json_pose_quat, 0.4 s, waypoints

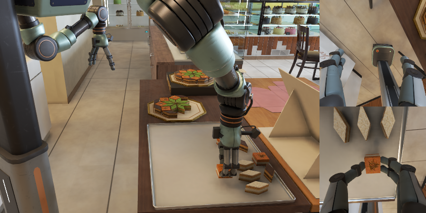R 230 -532 63, 0 0 -100, -77 -63 0, 30, tips 0 -24 145, 12 23 146, -12 24 146. L 436 218 202, 0 0 -100, 0 -100 0, 126, tips 0 75 145, 12 -74 147, -12 -74 147. Base. Camera -404 -768 546, 73 55 -41, 60 -80 1
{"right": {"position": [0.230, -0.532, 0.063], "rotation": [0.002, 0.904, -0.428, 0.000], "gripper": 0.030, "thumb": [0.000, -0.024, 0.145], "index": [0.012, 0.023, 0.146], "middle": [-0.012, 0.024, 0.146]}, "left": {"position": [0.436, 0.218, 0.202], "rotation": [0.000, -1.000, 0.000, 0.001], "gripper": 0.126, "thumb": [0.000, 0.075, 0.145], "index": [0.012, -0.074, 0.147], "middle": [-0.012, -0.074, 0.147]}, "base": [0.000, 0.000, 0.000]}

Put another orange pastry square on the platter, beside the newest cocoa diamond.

{"right": {"position": [0.292, -0.462, 0.078], "rotation": [0.002, 0.937, -0.348, -0.001], "gripper": 0.014, "thumb": [0.000, -0.015, 0.143], "index": [0.012, 0.015, 0.145], "middle": [-0.012, 0.017, 0.145]}, "left": {"position": [0.436, 0.218, 0.203]}}
